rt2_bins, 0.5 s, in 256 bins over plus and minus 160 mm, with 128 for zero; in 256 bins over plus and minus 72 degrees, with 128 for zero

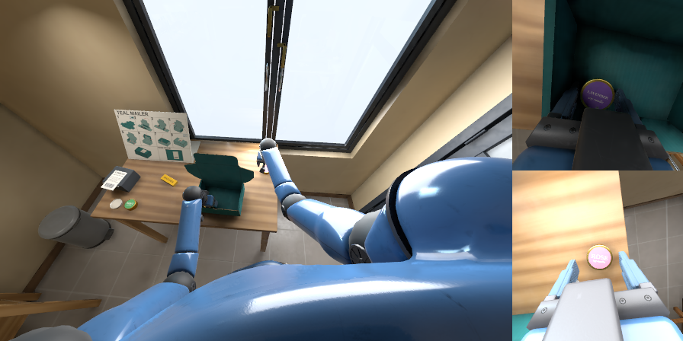R 649 -260 67, 24 -10 -97, -40 -92 0, 76. L 529 102 23, 24 -10 -97, -41 -91 0, 66. Base. Camera 99 -22 862, 54 -17 -82, -30 -95 0

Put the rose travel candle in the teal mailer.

0 128 128 128 128 128 128 48 128 128 155 128 128 128 75 128 128 128
